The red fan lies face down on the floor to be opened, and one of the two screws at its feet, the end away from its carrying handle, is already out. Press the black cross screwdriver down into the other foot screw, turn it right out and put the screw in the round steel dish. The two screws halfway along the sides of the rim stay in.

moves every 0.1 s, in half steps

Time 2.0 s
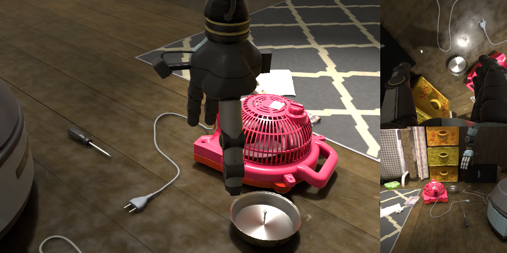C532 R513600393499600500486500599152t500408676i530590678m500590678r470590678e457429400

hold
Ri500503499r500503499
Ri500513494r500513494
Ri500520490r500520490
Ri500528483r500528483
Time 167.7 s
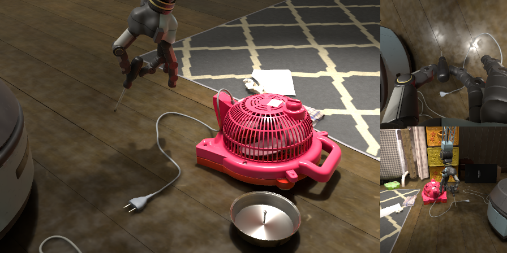C532 R467619505463592512589532532019t500476675i530595676m500518677r470595676e451448503

R602484547483518504500e511528497
R600488547482518498500e507532506
R600486547483520494500e504532509
R600486547486520490500e507532506
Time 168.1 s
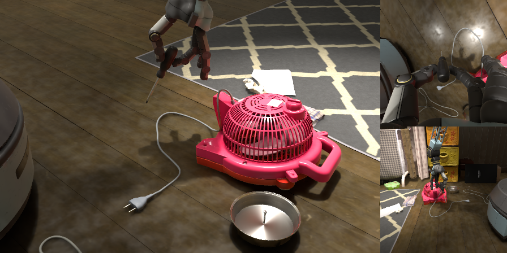C532 R491616516463593504592536512019t500476675i530595676m500518677r470595676e453455503

R598486546486520488500e508530500
R598484546485520484500e505530505
R598490544486520480500e505532503
R598498536489520479500e505538503
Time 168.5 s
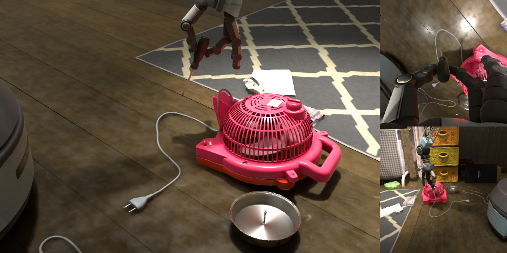C532 R512613525473596498596527495019t500476675i530595676m500518677r470595676e454462504

R596510521490520475500e509538496
R591524508490520473500e504542501
R579528497493522471500e501536506
R557526493493522469500e493512511
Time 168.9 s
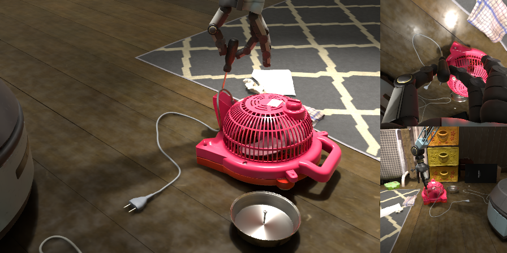C532 R529616528487599494598512481019t500476675i530595676m500518677r470595676e456472504

R534516494495520470500e493490511
R515508499498512481500e494486507
Re497492503
hold
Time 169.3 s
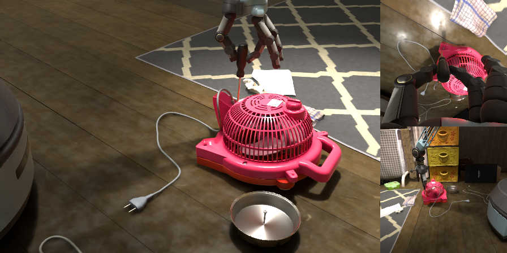C532 R536620527502600492595496470019t500476675i530595676m500518677r470595676e455471505

hold
R505504503499500498500
R511508507499500496500e500510500
R507512506499500496500e505510495
